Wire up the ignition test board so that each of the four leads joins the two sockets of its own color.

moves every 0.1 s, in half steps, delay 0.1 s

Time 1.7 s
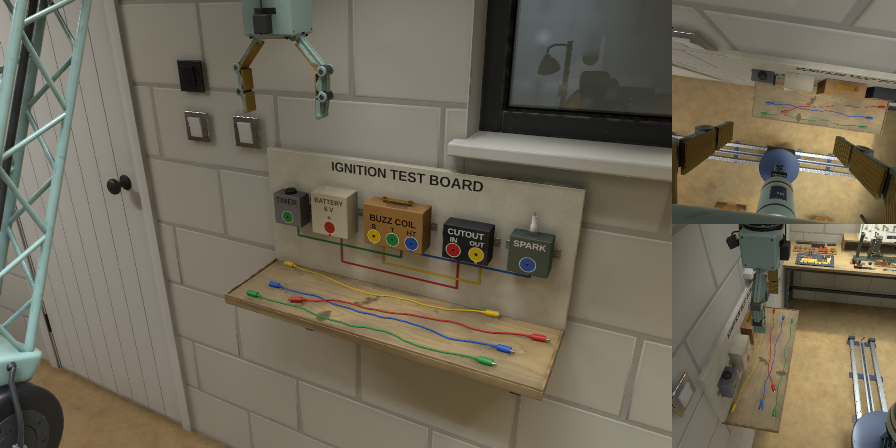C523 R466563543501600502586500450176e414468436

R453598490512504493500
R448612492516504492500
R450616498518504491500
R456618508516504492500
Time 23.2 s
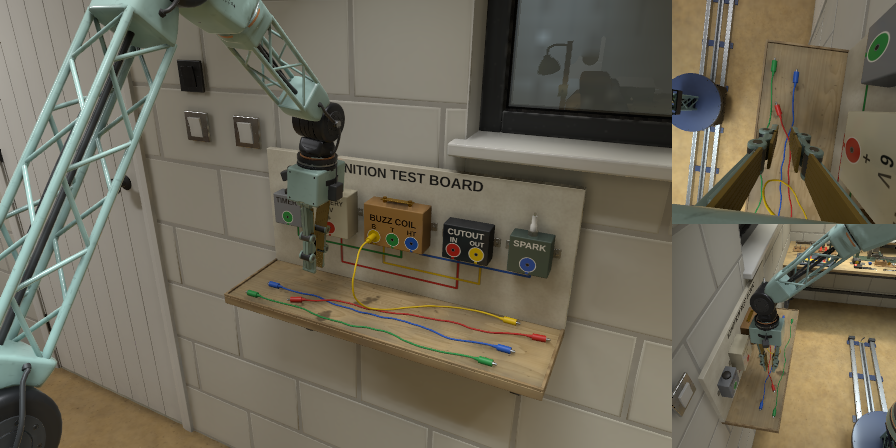C523 R478647541492600502546502589024e437488462

R466556500498448501500
R475558501500466500500
R487556501
R495534498
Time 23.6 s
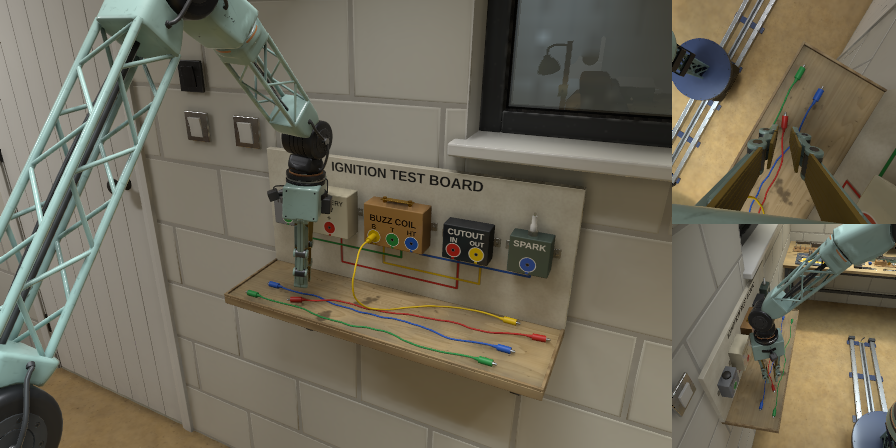C523 R471660542492600498511503599024e437494470

hold
hold
hold
R499514503501498502500
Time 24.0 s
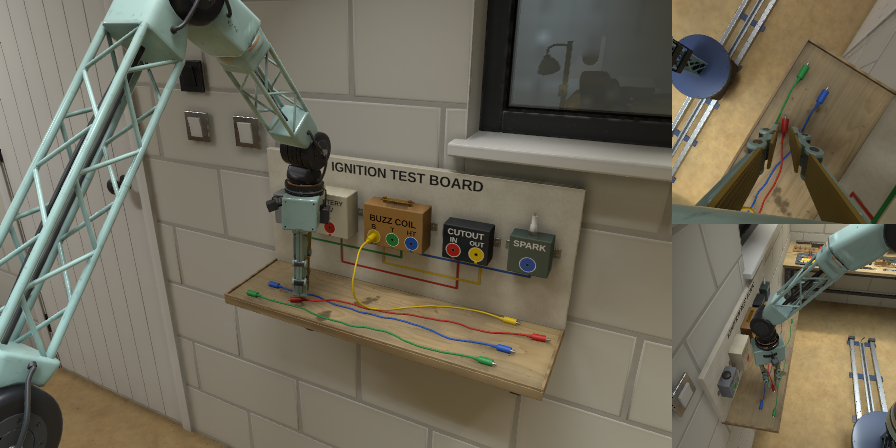C523 R470662542491600499511502599024e437495471

R496528506
R496534506
R496526501
R499516498500500500500
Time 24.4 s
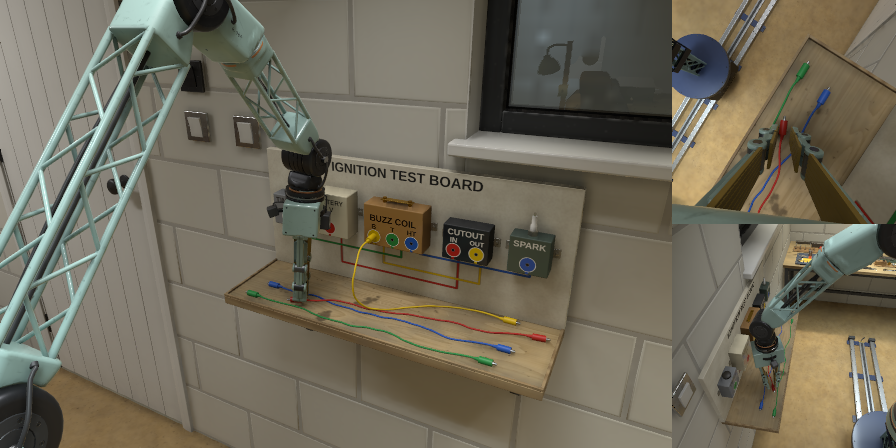C523 R470668543490600498510503599024e439498474

R500510500
hold
hold
R500502500500500500477
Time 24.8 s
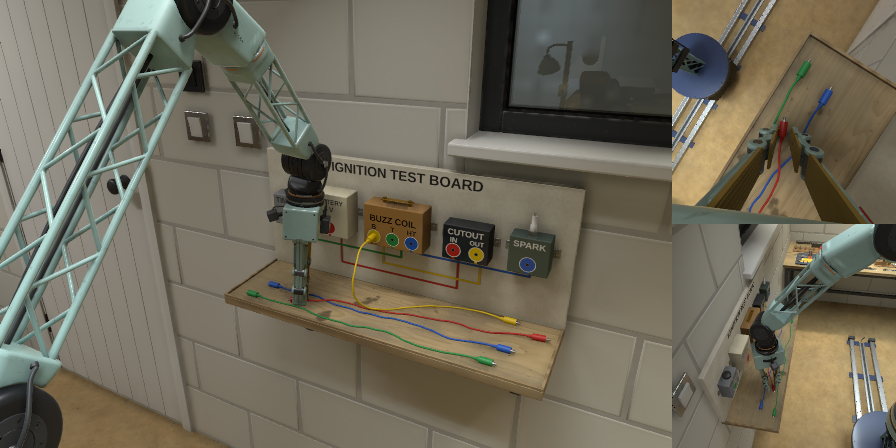C523 R470669543491600498510503599023e439498474

hold
hold
hold
hold
